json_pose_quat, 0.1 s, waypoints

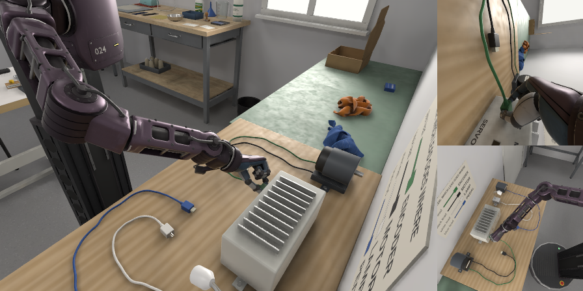R 633 -82 54, 68 -15 -72, 23 97 1, 7, tips 14 27 104, 13 55 105, 5 38 53, -9 36 47, -18 35 43. Camera 704 -568 537, -30 74 -59, 92 40 3
{"arm": {"position": [0.633, -0.082, 0.054], "rotation": [0.373, 0.111, 0.921, -0.038], "gripper": 0.007, "thumb": [0.014, 0.027, 0.104], "index": [0.013, 0.055, 0.105], "middle": [0.005, 0.038, 0.053], "ring": [-0.009, 0.036, 0.047], "little": [-0.018, 0.035, 0.043]}}

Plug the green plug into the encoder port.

{"arm": {"position": [0.635, -0.083, 0.053], "rotation": [0.373, 0.112, 0.920, -0.038], "gripper": 0.000, "thumb": [0.013, 0.027, 0.104], "index": [0.013, 0.054, 0.105], "ring": [-0.008, 0.034, 0.048], "little": [-0.018, 0.034, 0.044]}}
